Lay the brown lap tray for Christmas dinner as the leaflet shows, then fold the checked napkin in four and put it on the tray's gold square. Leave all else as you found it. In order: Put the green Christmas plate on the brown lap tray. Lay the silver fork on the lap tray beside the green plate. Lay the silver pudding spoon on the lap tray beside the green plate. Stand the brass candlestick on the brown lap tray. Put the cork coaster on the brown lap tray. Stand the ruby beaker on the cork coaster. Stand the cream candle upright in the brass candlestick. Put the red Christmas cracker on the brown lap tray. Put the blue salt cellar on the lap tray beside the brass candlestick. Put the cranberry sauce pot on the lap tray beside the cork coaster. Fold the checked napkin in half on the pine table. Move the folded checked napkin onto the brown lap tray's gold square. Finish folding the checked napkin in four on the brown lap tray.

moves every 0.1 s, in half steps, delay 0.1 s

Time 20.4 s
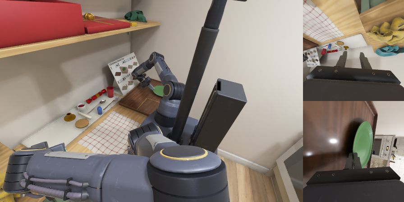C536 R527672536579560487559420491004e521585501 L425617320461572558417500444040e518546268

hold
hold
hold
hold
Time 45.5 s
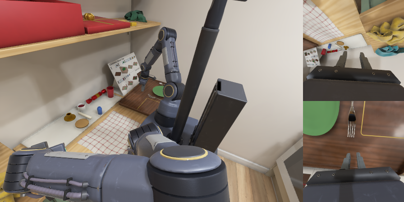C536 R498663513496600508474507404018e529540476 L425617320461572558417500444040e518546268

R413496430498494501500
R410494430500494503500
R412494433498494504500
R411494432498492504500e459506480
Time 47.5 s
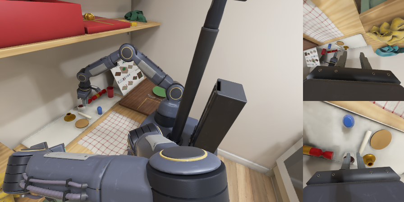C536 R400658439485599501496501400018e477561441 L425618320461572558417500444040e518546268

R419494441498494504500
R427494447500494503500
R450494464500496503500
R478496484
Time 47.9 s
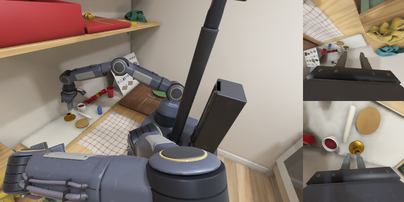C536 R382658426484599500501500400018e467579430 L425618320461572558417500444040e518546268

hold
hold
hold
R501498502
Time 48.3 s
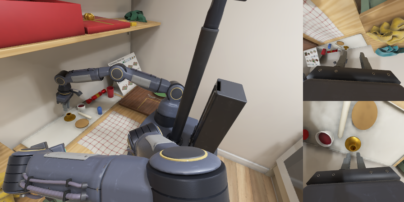C536 R379657424483599500501500400018e466584428 L425618320461572558417500444040e518546268

R501498502501500502530
hold
hold
hold
hold
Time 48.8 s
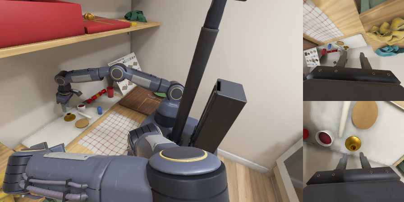C536 R379657424483599500501500400045e466584428 L425618320461572558417500444040e518546268

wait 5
R504498502
R505498503
R505498503
hold
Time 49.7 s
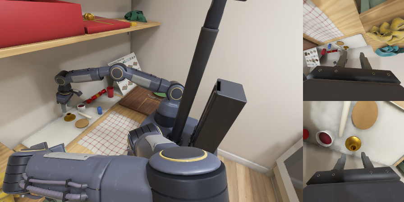C536 R379657424483599500501500400048e466583428 L425618320461572558417500444040e518546268

hold
R503502500
R503522500498500501500
R504542502
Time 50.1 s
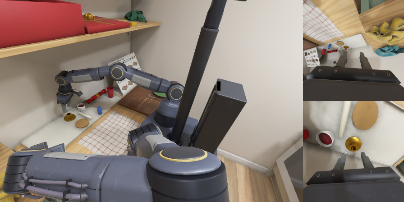C536 R379658424483598500501500400048e466583428 L425618320461572558417500444040e518546268

R504552502
R503550503
R501542502
R503534500
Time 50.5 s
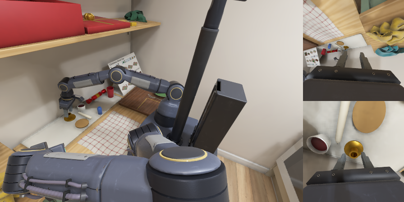C536 R379669425483598500501500400048e465588429 L425618320461572558417500444040e518546268

R503520500
hold
hold
hold
R503498500500502500496
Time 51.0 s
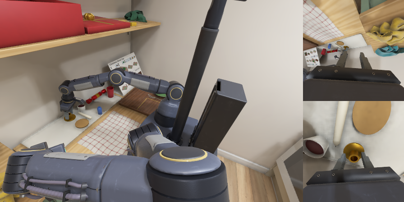C536 R379673424482598500501500400048e464591428 L425618320461572558417500444040e518546268

hold
hold
hold
hold
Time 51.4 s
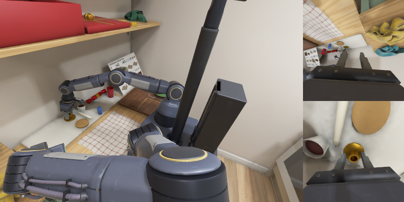C536 R379673424483598500501500400044e464591428 L425618320461572558417500444040e518546268

R503498500501500502496
hold
R501498502498500501496
hold
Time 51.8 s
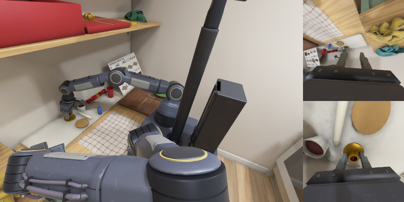C536 R379673424482598500501500400036e464591428 L425618320461572558417500444040e518546268

R504498502500500500496
hold
R503498500500500500496
hold
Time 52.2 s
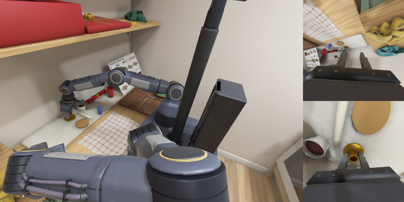C536 R379673424482598500501500400032e465590428 L425618320461572558417500444040e518546268

R501498502500500500496
hold
hold
hold
R504466502
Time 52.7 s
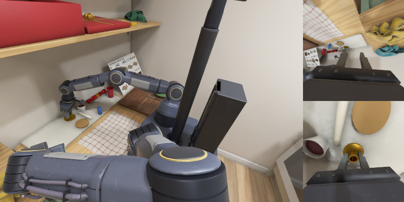C536 R379673424482598500501500400032e464591428 L425618320461572558417500444040e518546268

R508436506
R529428525
R556442546
R572452565
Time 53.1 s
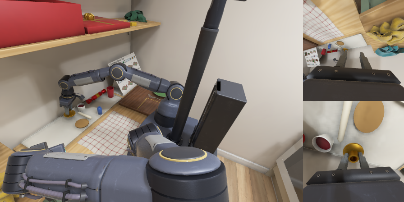C536 R382663426482598500501500400032e467581431 L425618320461572558417500444040e518546268

R576466566
R578476568
R580480571
R581488572
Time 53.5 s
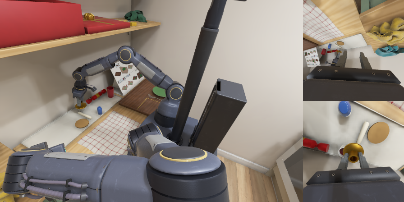C536 R397656440482598500501500400032e477561442 L425618320461572558417500444040e518546268

R580492571
R580496571
R583500574
R581502572
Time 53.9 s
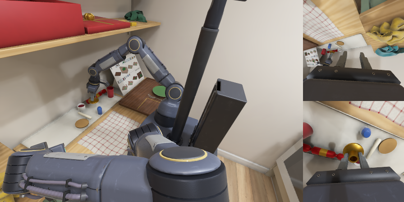C536 R414654456482598500501500400032e489550452 L425618320461572558417500444040e518546268

R580502571
R581502572
R580502571
R579502569
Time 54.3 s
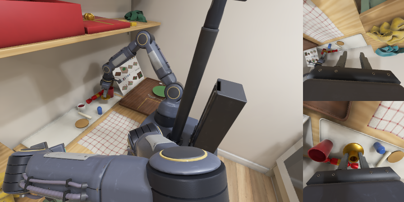C536 R432655471482598500501500400032e500545462 L425617320461572558417500444040e518546268

R580502571
R581502572
R579502569
R579502569
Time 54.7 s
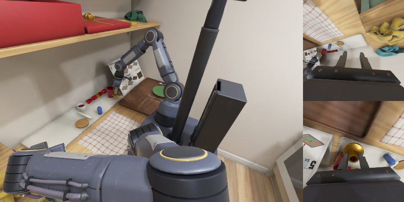C536 R449656487482598500501500400032e512543470 L425617320461572558417500444040e518546268

R580502571
R580502571
R579502569
R580502571
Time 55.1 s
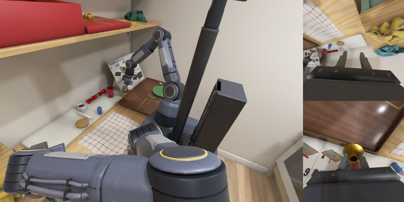C536 R466657502482598500501500400032e524542476 L425617320461572558417500444040e518546268

R580502571
R580502571
R578506568
R557518551
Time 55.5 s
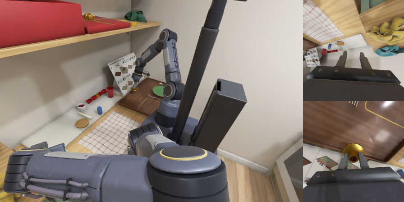C536 R483658517482598500501500400032e534544481 L425617320461572558417500444040e518546268

R535530531
R516522512
R504506502
R502498499
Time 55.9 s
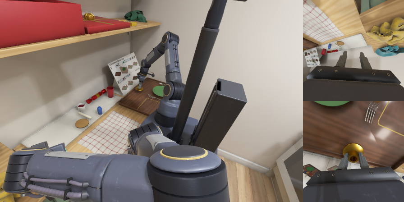C536 R492663525482598500501500400032e538547486 L425617320461572558417500444040e518546268

hold
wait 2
R500496497
hold
R499498498
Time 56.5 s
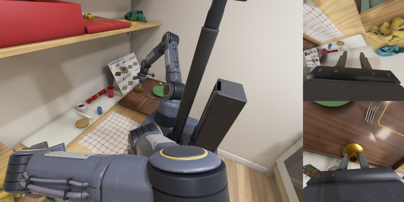C536 R492663525482598500501500400032e538547486 L425617320461572558417500444040e518546268

hold
R502498499
hold
R502506499
R500524497500498500500
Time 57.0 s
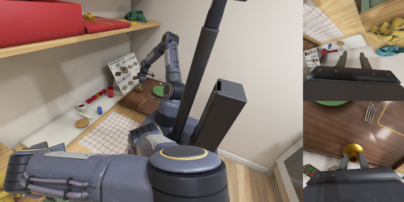C536 R491663525482598500501500400032e538547486 L425617320461572558417500444040e518546268

R502534496
R503532497
R502526499
R502518499
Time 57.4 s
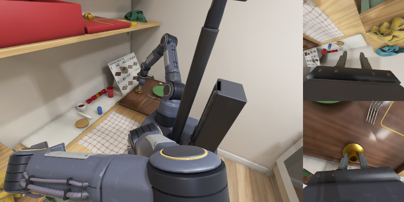C536 R491669524482598500501500400032e536551488 L425617320461572558417500444040e518546268

R502510499
hold
hold
R502498499500500500510
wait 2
